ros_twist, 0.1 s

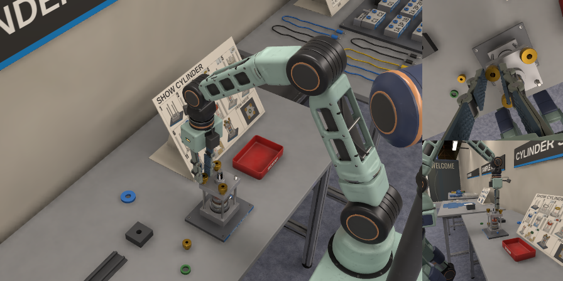R 492 -39 186, 0 -1 -100, -26 -96 1, 24. Camera -104 858 1289, 40 -62 -67, -85 -53 -1

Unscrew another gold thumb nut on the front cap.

twist: {linear: {x: 0.000, y: 0.000, z: 0.000}, angular: {x: 0.04, y: -0.01, z: 2.06}}
gripper: {position: 0.016}
